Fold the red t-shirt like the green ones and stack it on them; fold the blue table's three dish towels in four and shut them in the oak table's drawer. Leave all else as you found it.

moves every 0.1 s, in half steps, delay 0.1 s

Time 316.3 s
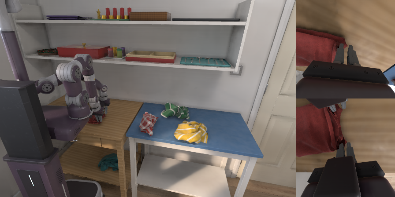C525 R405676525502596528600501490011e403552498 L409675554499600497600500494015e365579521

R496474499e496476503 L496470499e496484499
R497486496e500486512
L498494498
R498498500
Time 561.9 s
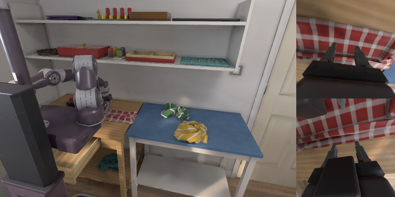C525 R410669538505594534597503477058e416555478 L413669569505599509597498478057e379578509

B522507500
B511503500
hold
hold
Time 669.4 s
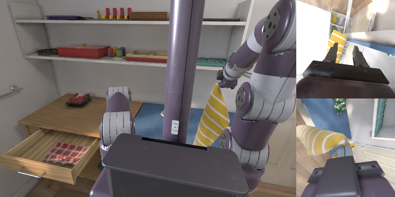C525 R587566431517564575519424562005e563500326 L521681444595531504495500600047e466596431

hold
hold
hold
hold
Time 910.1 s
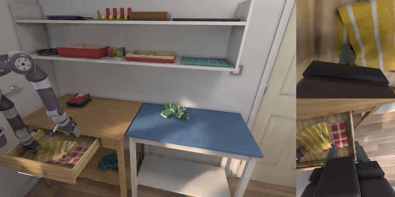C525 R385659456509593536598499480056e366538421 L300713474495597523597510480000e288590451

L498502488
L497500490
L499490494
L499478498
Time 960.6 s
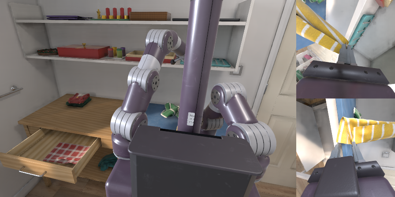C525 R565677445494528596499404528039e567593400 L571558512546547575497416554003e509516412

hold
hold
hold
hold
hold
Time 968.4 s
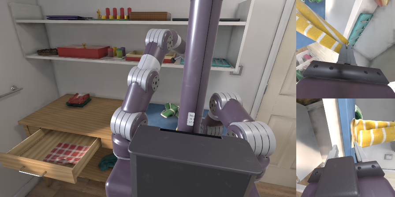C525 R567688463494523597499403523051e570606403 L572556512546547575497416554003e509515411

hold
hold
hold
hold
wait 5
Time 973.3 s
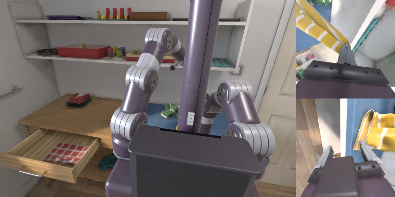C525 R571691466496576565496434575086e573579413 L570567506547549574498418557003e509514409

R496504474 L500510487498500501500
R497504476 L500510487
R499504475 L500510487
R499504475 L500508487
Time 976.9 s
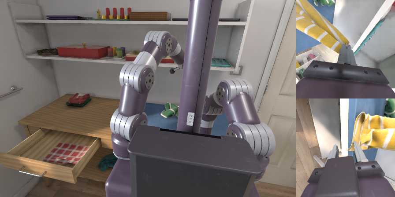C525 R569689461498567574498426567047e571580410 L570571503547550573498419558003e508517407

R498488509513504500500
R501482510515504500485
R500482508515504500500
R498484509515504500492
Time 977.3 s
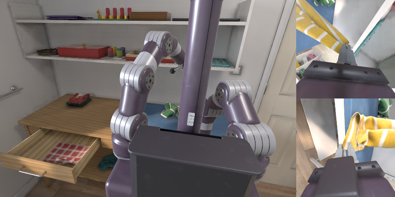C525 R569687462500561580500420561015e570582409 L571571503547550573498419558003e508517407

R498486509516504499493
R500490506516502499495
hold
R499498498
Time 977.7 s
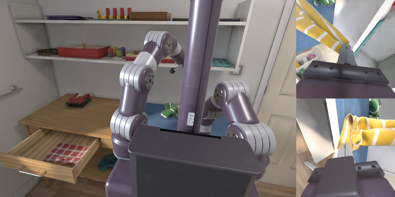C525 R569684464502551586501414551000e569585409 L570571503547550573498419558003e508517407

hold
hold
hold
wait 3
R499488484506498500514
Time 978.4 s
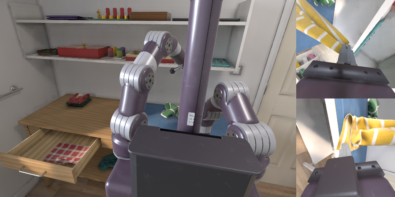C525 R569684464502550586501414550000e569586408 L570571503547550573498419558003e508517407

R499480469513496500500
R498484465515496500500
R498492467516496499521
R500504465521494500500
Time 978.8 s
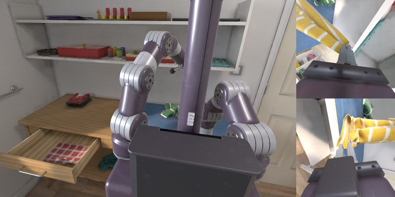C525 R569681458500543590500410543028e569586407 L570571503547550573498418558003e508517407

R500514465527494500521 L499498498
R499526463529494500500
R501530462527494500500
R501520475517494501500
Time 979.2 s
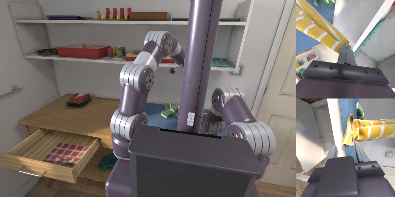C525 R569684452496528596499404528056e571599402 L570571503547550573498419558003e508517407

R501506489506498500500
hold
hold
R496498516500500500497
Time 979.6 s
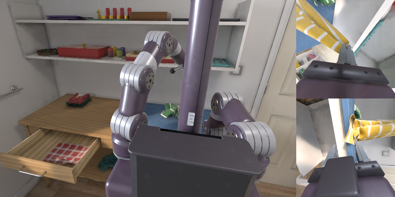C525 R569687449494521598499402521056e572607400 L571571503547550573498418558003e508517407

R496498535502500499500
R496496543502500499495
R498496540500500500494
R496496541
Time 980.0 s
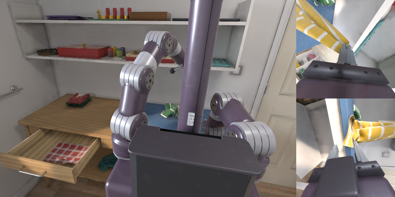C525 R569687455494520598499402520049e572607401 L570571503547550573498419558003e508517407

R496498537502500501500
R498498521
hold
hold
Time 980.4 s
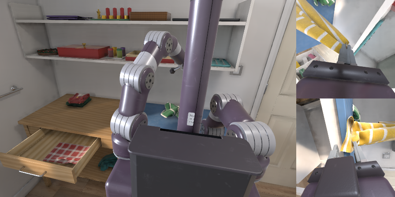C525 R568687463494519598499402519047e572607403 L570571503547550573498419558003e508517407

R499498498
hold
R499496498500500500495
R499492496
R500488494502500499495
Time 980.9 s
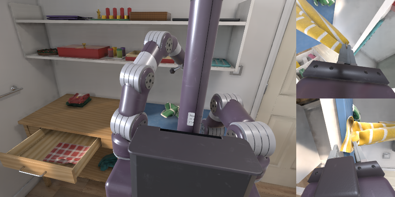C525 R568687463494519598499402519047e572607403 L570571503547550573498419558003e508517407

R500486494
R501486496502500499496
R499490496
R499494496502500499488
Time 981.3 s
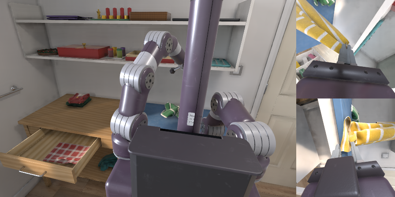C525 R568684462494518598499402518034e572605403 L570571503547550573498418558003e508517407

R500496500
R499498502500500500489
R499498504
R499498504500500500489
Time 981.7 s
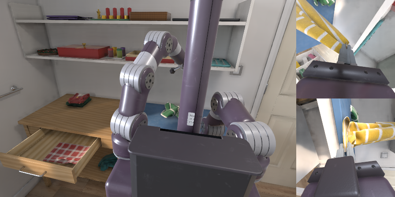C525 R568684462494517598499402517011e572605403 L570571503547550573498419558003e508517407

R499498504
hold
hold
hold
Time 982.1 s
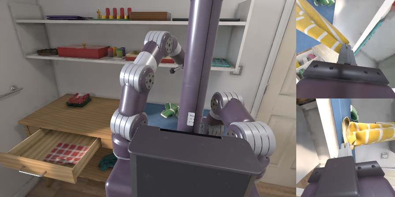C525 R568684463494518598499402518002e572605404 L570571503547550573498419558003e508517407

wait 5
R501494498 L496498495502500499500
R516472489494504500500 L471502486506500498500
R531446478488510502500 L444506473512496498500
R538432472485512500500 L431510466515494500500
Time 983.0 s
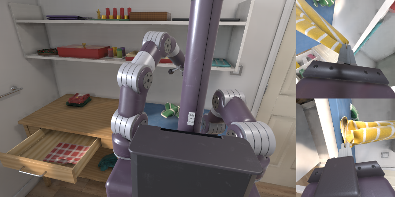C525 R571680462496521598499402521002e573601404 L567572502547548574497417556003e506517405

R535436471487512500500 L432516462515496502500
R527452479492510500500 L451518469511498501500
R520470490494508500500 L468516485506498500500
R517478493494506500500 L474514495504496501500e489486493
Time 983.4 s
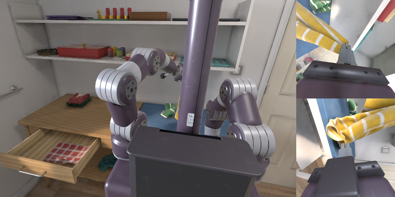C525 R577668457503530595502404530002e575583404 L555574495546540579496412547003e497530393

R514478492494506500500 L475510493505496503500
R514478490494504500500 L474504489505496503500
R519470486494506500500 L463508482505496503500
R528456483493508498500 L449512478504496505500
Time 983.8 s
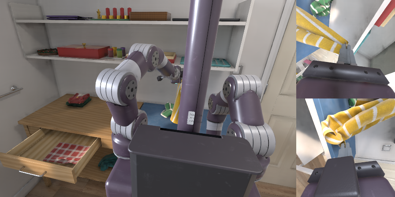C525 R580665456507534594502406534002e576576404 L550576494543538582496411544003e495526391

R534450481493508498500 L441516476501494510500
R536452481493508498500 L439520477501494510500
R537454483493508498500 L439522479501494510500
R537454483493508498500 L437522479501494510500
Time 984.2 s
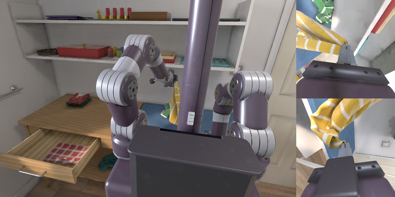C525 R588654451513540591503408539002e580564401 L537580489537539584499409542003e492519389

R537454483493508498500 L437522479499492511500
R535456483491508498500 L439522479499492511500
R535456483491508498500 L439524479501492510500
R537454483493508498500 L440524481502492512500
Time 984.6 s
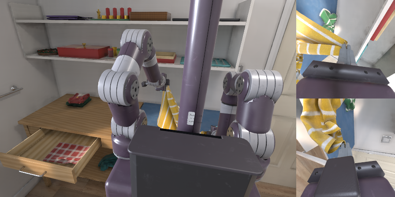C525 R595645448518545588505411545002e584551397 L524585484530542586504409542003e490515387

R537452483493508498500 L438526481500492513500
R537448485491508498500 L437526479500492513500
R537446485491510498500e503436453 L437528479500492513500
R537442483491510498500 L435530478498492513500
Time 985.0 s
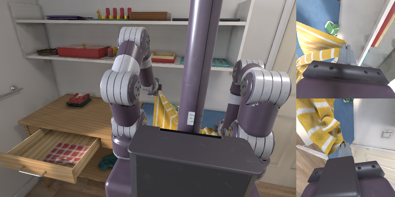C525 R603634445523550584506413550002e588539391 L511590480522544587510410542003e488513386

R538440482491510498500 L435532478496490514500
R539438484491510498500 L435532478494490516500
R539434484492510500500 L433534478494490516500
R539432484490512501500 L434536480494490516500
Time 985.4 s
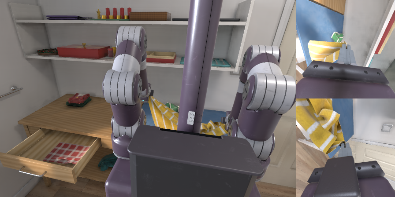C525 R611622441529555579509417554002e587525379 L497597476511548587517413546003e486513386

R539432484490512501500 L434536480494490516500
R539430484492510500500 L433538478493490517500
R529446487494508500500 L451530483493494512500
L477514492497496505500
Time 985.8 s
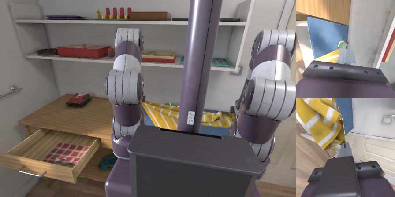C525 R618609439534559573513420558002e584514367 L485604472501552586523417550003e483515388

R504494499
hold
hold
L499498498
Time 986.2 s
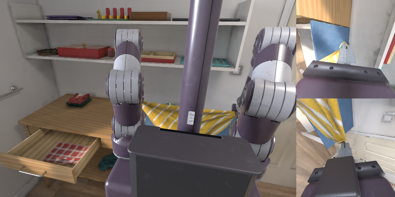C525 R620606438535560572514421559002e583512364 L482606471498553585524418552003e483515389

hold
hold
hold
hold
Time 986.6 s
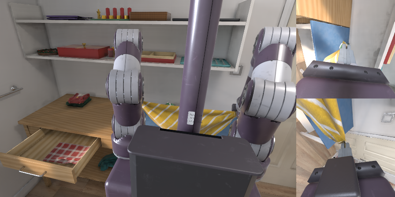C525 R620606438535560572514421559002e583512364 L482606471498553585524418552003e483515389

hold
hold
hold
hold
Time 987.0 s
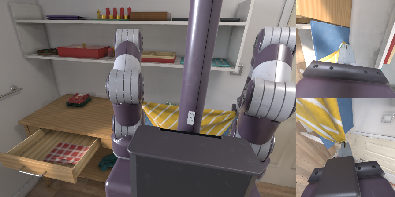C525 R620606438535560572514421559002e583512364 L482606471498553585524418552003e483515389

hold
hold
hold
hold
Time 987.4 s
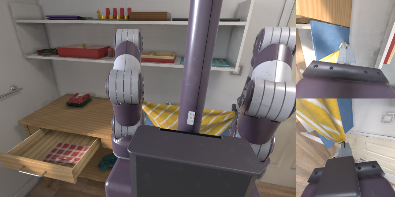C525 R620606438535560572514421559002e583512364 L482606471498553585524418552003e483515389

hold
hold
hold
hold
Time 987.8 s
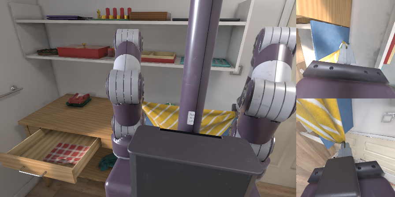C525 R620606438535560572514421559002e583512364 L482606471498553585524418552003e483515389

hold
hold
hold
hold
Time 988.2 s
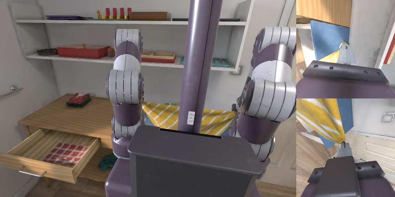C525 R620606438535560572514421559002e583512364 L482606471498553585524418552003e483515389

hold
hold
hold
hold
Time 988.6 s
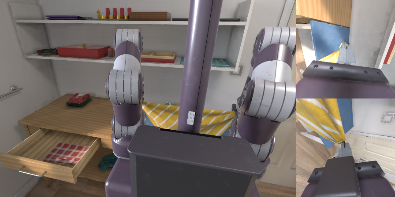C525 R620606438535560572514421559002e583512364 L482606471498553585524418552003e483515389

hold
hold
hold
hold
hold
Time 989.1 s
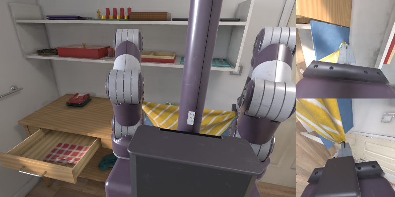C525 R620606438535560572514421559002e583512364 L482606471498553585524418552003e483515389

R500524500502506508500e514508527 L500524500498500501500e499508530
R501550502507514517500e514508525 L500548500496500499500e500516563
R501560504508516520500 L503558503496500499500e500522571
R502558506508516519500 L503556503496500499500e501530558
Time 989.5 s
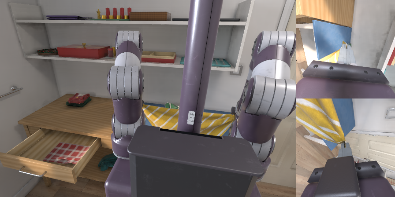C525 R620613438535561571525421556002e586514368 L482613471499555584524419553003e483517396

R501552504510516518500e537522574 L503552503496500499500e500518527
R501546504510516520500e536522573 L501548502496500499500e499534538
R504544505510516520500e526530551 L501546504e499532544
R502542508508516520500 L502546508496500499500e502532541
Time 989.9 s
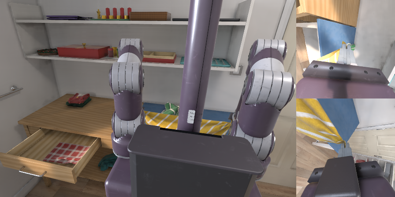C525 R621624440535561571542422547002e592521381 L483624473499558582524421556003e483523406

R502536514510518520500 L505538515
R504532522511518522500 L507534523498502499500
R508530533511516522500 L510534534
R512528547511516522500 L512532547499502496500
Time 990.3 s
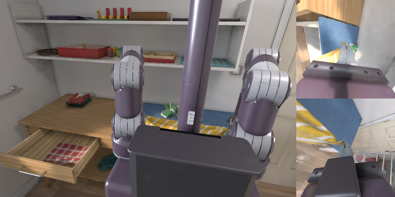C525 R621632443534562571558427536002e595528388 L484632476500559581524422558003e484531415

R515526556511518524500 L515528558
R517524562511518524500 L515526564497500497500
R515522564511516524500 L516526568
R515520562511516524500 L518526568498502499500
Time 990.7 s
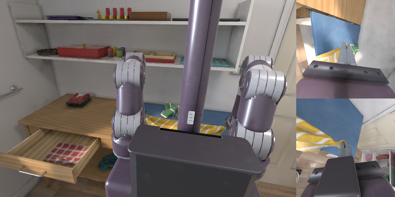C525 R625639457533562571575437520002e597536396 L487640491502561579522422559003e485538423

R515518556511516524500 L517526564499502498500
R514516552511516522500 L516528560499502496500
R512516547510516520500 L514530554
R509516543507514517500 L513530548
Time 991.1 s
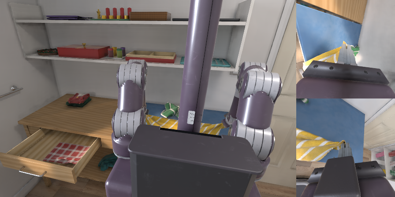C525 R628644470531562572586450506002e599543403 L491647506504562579521423560003e487547430

R508516539507512515500 L512528547504500499500
R510514539509510516500 L512528547
R509514537509510516500 L512530547501502498500
R509514537507512515500 L512530547501502498500
